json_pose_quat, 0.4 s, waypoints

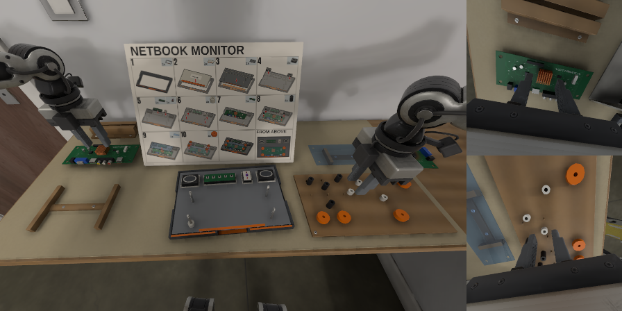R 380 -265 900, 0 0 -100, -99 -10 0, 27. L 469 406 906, 0 0 -100, 9 -100 0, 41. Base. Head 4 47. Camera 119 5 1254, 68 4 -73, 7 -100 0
{"right": {"position": [0.380, -0.265, 0.900], "rotation": [0.000, 0.743, -0.669, -0.001], "gripper": 0.027}, "left": {"position": [0.469, 0.406, 0.906], "rotation": [0.002, 0.999, 0.047, 0.002], "gripper": 0.041}, "base": [0.000, 0.000, 0.000], "head": [0.066, 0.821]}

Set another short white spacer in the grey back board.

{"right": {"position": [0.381, -0.265, 0.876], "rotation": [-0.001, 0.741, -0.672, -0.001]}}
